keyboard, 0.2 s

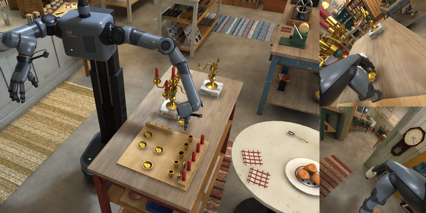R -603 780 1060, 0 100 0, -27 0 -96, 96, tips 17 -13 122, 29 106 123, 6 107 125, -18 107 121. L 155 1143 1253, 0 100 3, -11 3 -99, 68, tips 17 -4 123, 27 -89 125, 6 -89 125, -13 -40 67. Base. Camera 1205, 0 63 78, 100 0 0

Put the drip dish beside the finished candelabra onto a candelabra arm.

L> a2 f8 e1 x1
